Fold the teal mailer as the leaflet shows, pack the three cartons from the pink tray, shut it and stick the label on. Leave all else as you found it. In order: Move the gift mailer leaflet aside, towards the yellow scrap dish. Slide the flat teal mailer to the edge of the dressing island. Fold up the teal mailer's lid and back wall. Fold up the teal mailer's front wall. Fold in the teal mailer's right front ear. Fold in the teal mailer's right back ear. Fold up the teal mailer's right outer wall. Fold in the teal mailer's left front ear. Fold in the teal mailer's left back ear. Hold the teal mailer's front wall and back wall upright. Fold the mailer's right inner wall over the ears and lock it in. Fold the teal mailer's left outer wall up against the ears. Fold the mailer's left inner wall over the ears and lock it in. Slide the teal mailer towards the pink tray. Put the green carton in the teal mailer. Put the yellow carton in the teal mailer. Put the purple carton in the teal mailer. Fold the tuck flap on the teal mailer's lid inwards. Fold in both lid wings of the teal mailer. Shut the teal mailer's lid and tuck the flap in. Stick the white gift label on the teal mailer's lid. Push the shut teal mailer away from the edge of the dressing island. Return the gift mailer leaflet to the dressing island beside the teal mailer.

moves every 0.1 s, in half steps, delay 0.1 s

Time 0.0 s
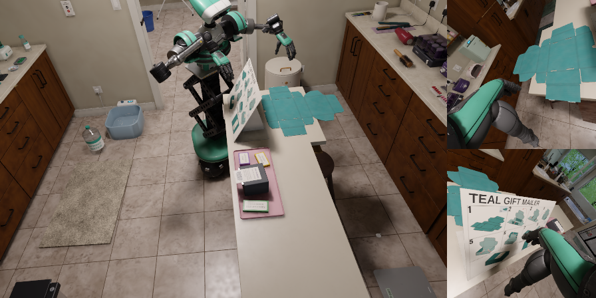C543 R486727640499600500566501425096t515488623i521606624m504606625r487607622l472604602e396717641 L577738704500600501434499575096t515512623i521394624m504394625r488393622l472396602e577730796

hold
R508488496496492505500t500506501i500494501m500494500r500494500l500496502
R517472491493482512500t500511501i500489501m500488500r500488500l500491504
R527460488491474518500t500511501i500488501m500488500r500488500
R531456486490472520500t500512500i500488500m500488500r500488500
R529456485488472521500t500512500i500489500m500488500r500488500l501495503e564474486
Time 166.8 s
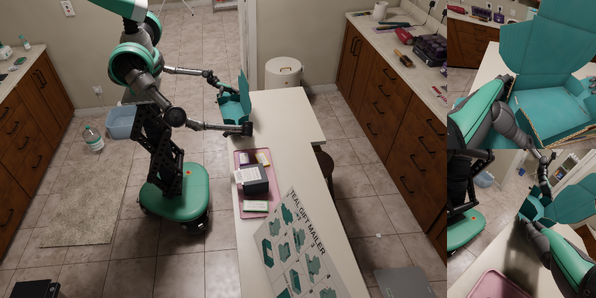C543 R503783554498600509482491598030t557603574i527643597m504653602r483645597l460623585e435712531 L488775643511565425402497483096t515529611i521374609m504375611r488378612l474394601e377733694

R482512605
R480504606
R482502608
R483502603
R488500567l500498502
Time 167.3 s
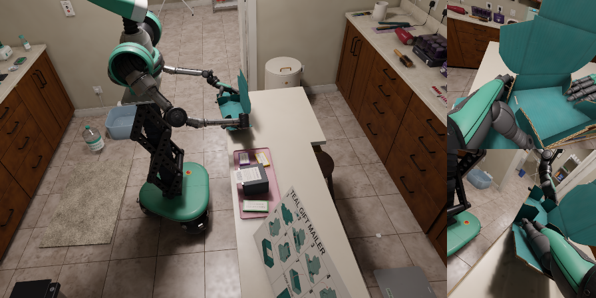C543 R498786581498600508482492598030t555604574i526643597m505653602r483645598l460623586e430719537 L488775643512565425402497483096t515529611i521374609m504375611r488378612l474394601e377733694

Rt499501500l500498502
R502500501l500499501
R505500491t501500500l500500499
R510500455l499501498
R516498414l499501497e507480465
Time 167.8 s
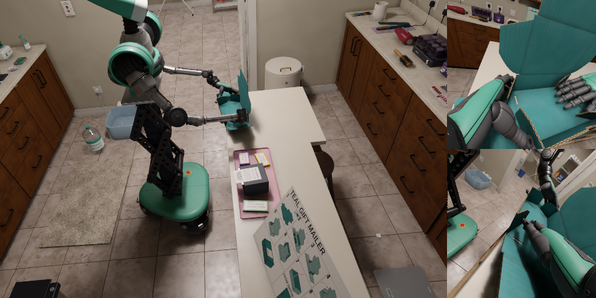C543 R498786584499600508482492598029t555604575i526643597m505653602r483645598l461621587e430719537 L488775643512565425402497483096t514529611i521374609m504375611r488378612l474394601e377733694

R520496389t502499499l499502497 L500512497
R518496385l499502498
R509496388500506500500t500500499l500500501
R494498394500512500500t500500501l500500501
R465500415500524500500
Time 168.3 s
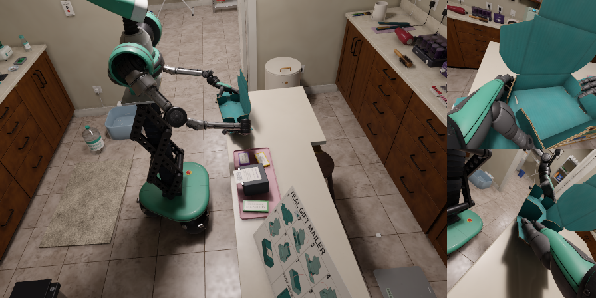C543 R501785558499600509485491598030t556604574i526644596m505654602r483645597l460623585e430714527 L488775643512565425402498483096t514529611i521374610m504375611r488378612l475394601e377733694

R441500439499534502500
R426498458499538502500t499500500
R423498468500538500500t500500499
R421498474500540500500
R422498477502540501500
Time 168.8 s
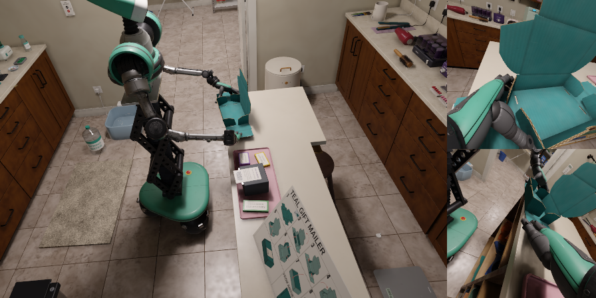C543 R485784544502600508515492599030t555604574i526643597m504654601r483645597l460623585e402715509 L488775643512565425402497483096t514529611i521374610m504375611r488378612l475394601e377733694

R423498475502540501500
R429500478500536500500
R454500487500522500500e440470476
R482500496t499500500
hold
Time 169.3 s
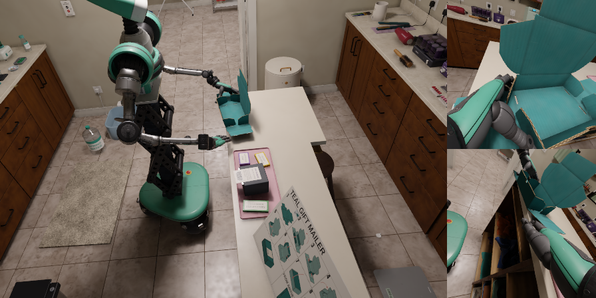C543 R468783540504600507541491591030t556604574i526643597m504653602r483645597l460623585e383709502 L488775643511565425402497483096t514529611i521374610m504375611r488378612l475393601e377733694

hold
Rt500501500 L498512499
Rt499501500
Rt500500501
R499500502
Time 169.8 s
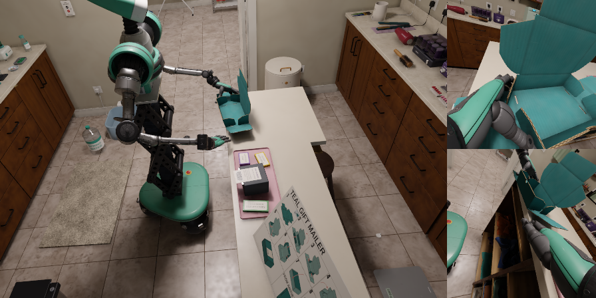C543 R468783540504600508541491591029t555604574i526643597m504653602r483645597l460623585e383709502 L488775643512565425402498483096t514529611i521374610m504375611r488378612l475393601e377733694

Rt501500500
hold
hold
R503500500
R504500501500502500500t501499500
R498504509500514500500
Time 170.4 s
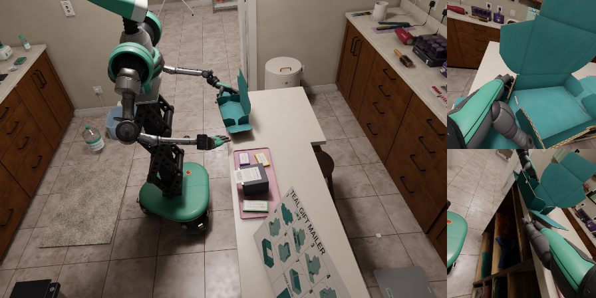C543 R468783540504600508541491591029t556604574i526643597m504653602r483645597l460623585e383709502 L488775643511565425402498483096t515529611i521374610m504375611r488378612l475393601e377733694

R491510515500524500500t499500500
R486514517500530500500t499500500
R492514519500530500500
R524510524500524500500
R556504526
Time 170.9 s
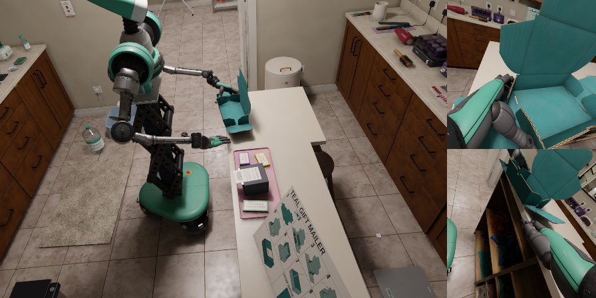C543 R468786544506600506561492579030t555604574i526643597m504653602r483645597l460623585e377710503 L488775643511565425401498483096t515529611i521374609m504375611r488378612l475393600e377733694

R559492515499496502500
R540480504496484502500
R528474496496478502500
R525474497496474502500
R533476500496472502500
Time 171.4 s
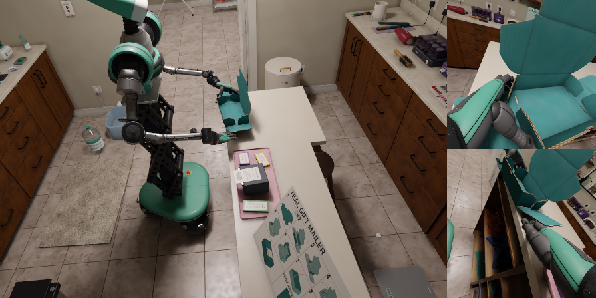C543 R479781546503600504549495587030t555604574i526643597m504653602r483645597l460623585e389712504 L488775643511565425402498483096t515529611i521374609m504375611r488378612l475393601e377733694

R536480505496472502500
R539480508496472502500
R538480509495472504500
R539480508496472502500
R538482509496470502500
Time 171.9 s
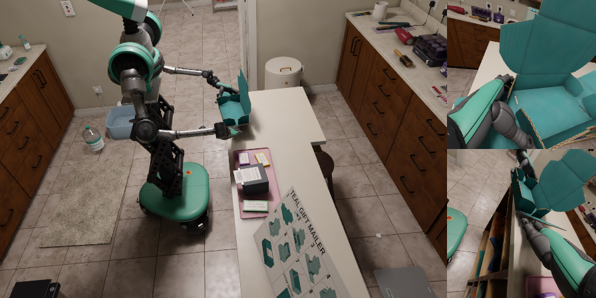C543 R488777547501600501527499596030t555604574i526643597m504653602r483645597l460623585e404713508 L488775643511565425402498483096t515529611i521374609m504375611r488378612l475393601e377733694

R538482519494468501500
R537484534492468501500
R536484538492468501500
R535484540492468501500
R529488541494472501500
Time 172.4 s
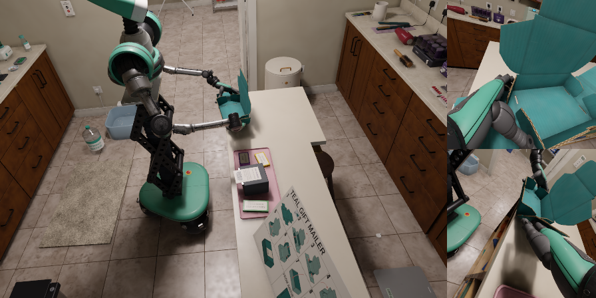C543 R497772555500600494496506600029t555604574i526643597m504653603r483645597l460623585e421713516 L488775643511565425402498483096t515529611i521374609m504375611r488378612l475393601e377733694

R522494543496478499500m500501499
R518496542496480499500
R516494538496482499500
R512496524497488500500m500502498
R505500506
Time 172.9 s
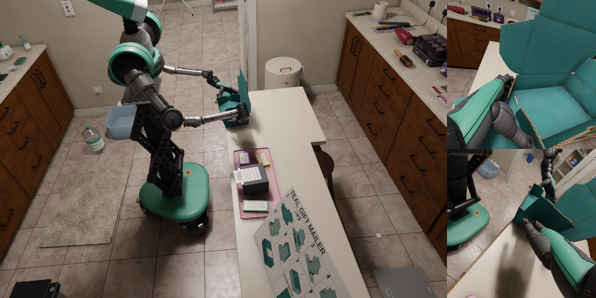C543 R501771563502600491482509598029t555604574i526643597m505652604r483645597l460623585e429712524 L488775643511565425402498483096t515529611i521374609m504375611r488378612l475393601e377733694

R500504477502504501500
R498504453503508500500m499502497
R498504438504510501500m499501498
R499504433504510501500m499503496
R502498426m500501498
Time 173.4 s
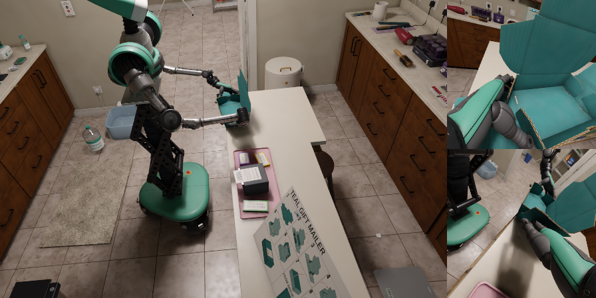C543 R500772552501600494487506599030t555604574i526643597m504654601r483645597l460623585e427711519 L488775643511565425401498483096t515529611i521374609m504375611r488378612l475393600e377733694

R503490424m501500500
R504490450500502500500m501499502
R502496481
R501500498500500500500m500499501
hold
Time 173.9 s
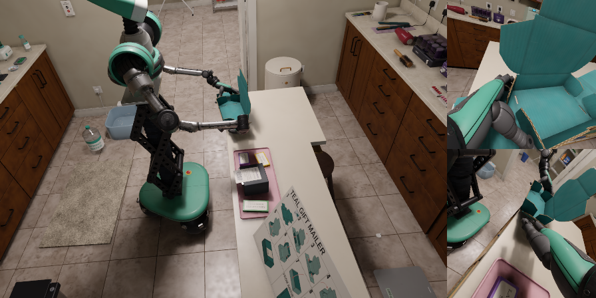C543 R501770542501600495489505599030t555604574i526643597m505653602r483645597l460623585e426709516 L488776643511565425401498483096t515529611i521374609m504375611r488378612l475393601e377733694

hold
hold
Rt511493505i500495506m500498503r500498502
Rt523468521i499488513m501487511r500479516l501493507
Rt514438539i498473523m501470520r504428519l506457520
Rt480414546i498473520m502464519r507402485l515424501
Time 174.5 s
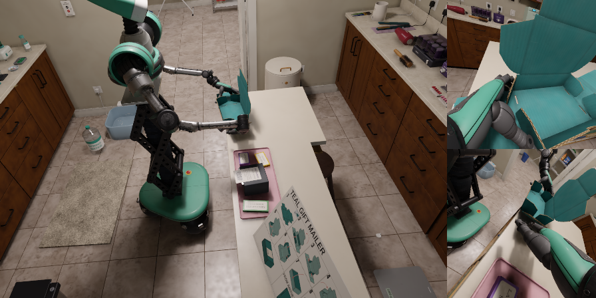C543 R501770542501600495489506599045t576576593i525631610m505639614r484618616l462611596e426709516 L488776643511565425401498483096t515529611i521374609m504375611r488378612l475393601e377733694

Rt442413530m501468511r506423455l517427469
Rt450443512i499486506m501481504r504466450l506458459
Rt466470499m500491501l505490472
Ri500495502l504500490
Rt494496499i500499501r500500498l502501496
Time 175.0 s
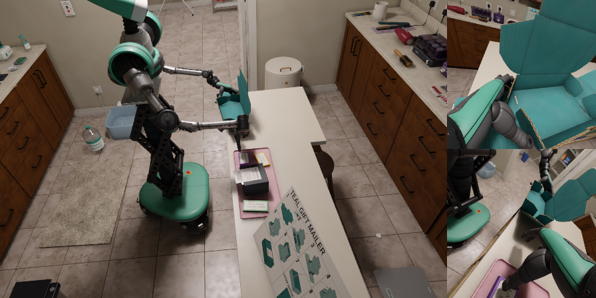C543 R501770542501600495489506599096t517489623i524606624m506607625r490540566l478538561e426709516 L488776643511565425401498483096t515529611i521374609m504375611r488378612l475393601e377733694

Rt497499499
R502500504503500500500t498502500i500491501m500496500
R502498514514504501500t499508501i500488501m500491500
R502496527526510502500t500510501i500488500m500488500
R501494534532512502500t500512501i500488500m500488500
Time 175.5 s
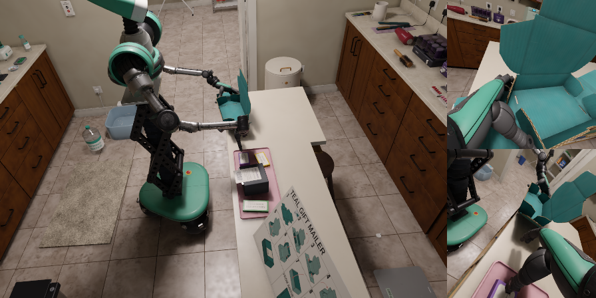C543 R501770545500600504492496600086t515495624i524594625m506598625r490540566l479539560e425710517 L488775643511565425401498483096t515529611i521374609m504375611r488378612l475393601e377733694

R500494536533512500500t500511500i500487500m500488500
R500494536533510500500t500510500i500487500m500488500
R500496536534510501500t500511500i500495500m500488500
R500496536534510501500t500510500i500496500m500495500
R500494533529510502500t500504500m500495500
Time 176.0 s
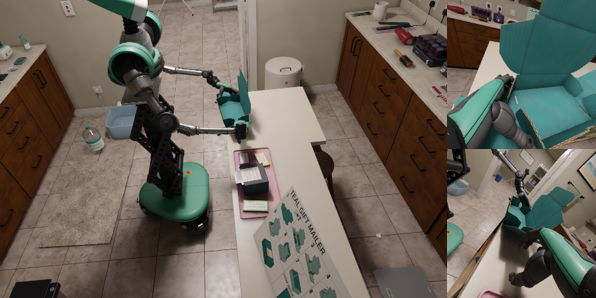C543 R501768556502593535502465593052t515513624i524580625m506581625r490540566l479539560e423715521 L488775643511565425401498483096t515529611i521374609m504375611r488378612l475393601e377733694

R499490527519506502500t500503500m500497500
R498484526504502501500t500503500i500498500
R497480536493496499500t501514498i499493499m500493498r500500498l500500498
R495476549483492499500t501524495i499487498m500489497r500500497l501500497
R495468562474486500500t500498500i500501500m500502500r500500501l501500500
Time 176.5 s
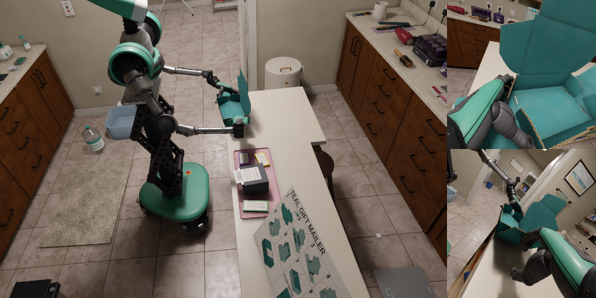C543 R499764564501594535502465594031t516526623i523572624m506572623r490540564l479539558e421716521 L488776643511565425402498483096t515529611i521374609m504375611r488378612l475393600e377733694

R495460572469484501500m500507502r500500502l500500501e523484500
R494456576466482499500m500510502
R494458576467482497500m500506502
R495468572470482497500m500503501
R495484565474484498500
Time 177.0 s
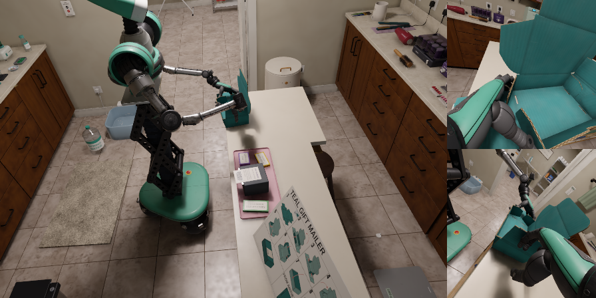C543 R498754582499600507486493599048t515516624i524577625m506580626r490540566l478539559e429713524 L488776643511565425401498483096t514529611i521374609m504375611r488378612l475393600e377733694

R494502556484490498500
R493516548m500501500
R493526538
R494532534
R496534525m500502500
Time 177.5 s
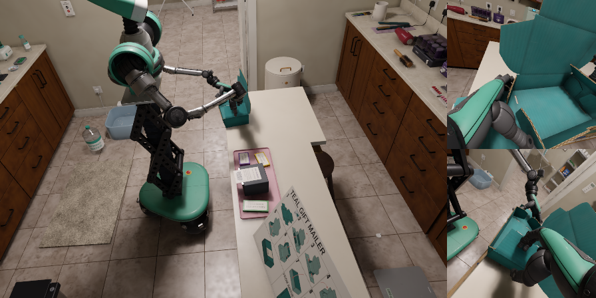C543 R496759594500600500482500598046t515516624i523576625m506577625r490540566l478539559e432714530 L488776643511565425401498483096t514529611i521374609m504375611r488378612l475393600e377733694

R498536519
R500540510i500502501
R502544504
R502542497i500503501
R503538490
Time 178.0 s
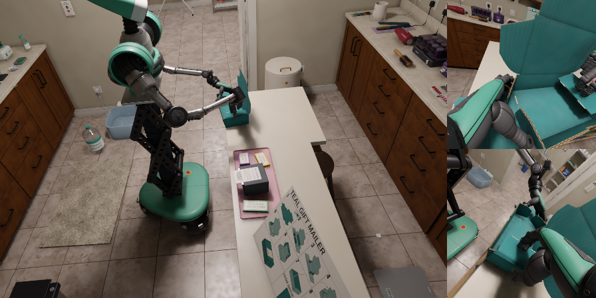C543 R496768595500600500482500598048t515516624i523578626m506579625r490540566l478539559e431716533 L488775643511565425401498483096t514529612i521374609m504375611r488378612l475393600e377733694

R504532482i500500499
R505524481
hold
R503516487i500498500m500497501
R503516490i500497500 L500512497
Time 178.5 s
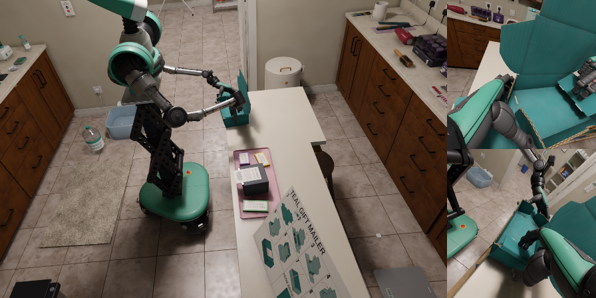C543 R496770594501600502482498598051t515516624i524580625m506582625r490540566l478539559e430717533 L488775643511565425401498483096t515529612i521374609m504375611r488378612l475393600e377733694

Ri500496500m500495501
Rt500503500i500499500m500500501 Li500502501l497500500
R503516490495500496500t500505500i500500501 Li500501500l499500500
R504516488496500489500 Lt500501499i500499499m500499499r500499499l500499500
R506516489495502486500t500504500m499500500 Lt500502498m500498498r500498499l499498499
R506518489495502486500t500503500i499500500m499499500 Lt500503498r499498498
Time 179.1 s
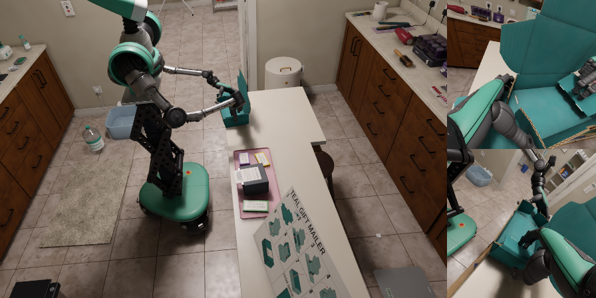C543 R496770594506600502482499598049t515520624i524583626m507585626r490540566l478539559e428717531 L488776643511565425401497483096t514530611i521372608m504374610r488377611l476391599e377733694

R509518489495502486500t500503500i499500500m500499500
R509518489496500489500i499500500m500499500 L503510500m500499499
R509516489496500492500t499502500i499500500m500499500 Ll499500500
Rt499502500m499500500
Ri500499500
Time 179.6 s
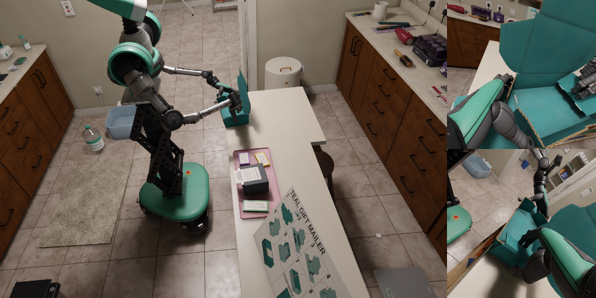C543 R497770593514599503481500598049t515524624i524588625m507588625r490540566l478539559e426718529 L487776643511565425401497483096t514532610i521372608m504372609r488376610l475391599e377733694

Rt500502500i500499500m499500500
R508512493t500502500 Li499502501
R508510493
R506508492t500502500m500500501 Ll498500500
hold
R505508494 Li500502502
